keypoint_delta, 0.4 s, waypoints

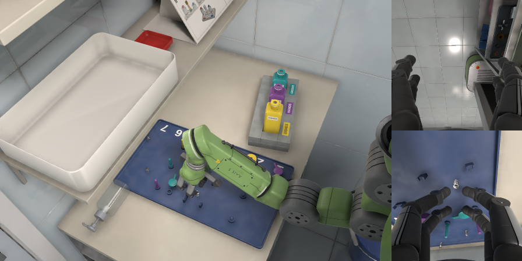R -74 975 590, -13 99 11, -63 0 -78, 17, tips 18 -17 147, 18 16 146, -18 17 147, -18 -17 146. L -260 990 108, 0 100 0, 51 0 86, 126, tips 18 74 147, 18 -74 147, -18 -74 147, -18 74 147. Base. Camera 1873, -5 77 64, 100 7 0

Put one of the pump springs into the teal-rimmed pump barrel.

R497530504496500497502500504t500501500i500499500m500500500r500500500 L500500500500500500500500500 B500500500
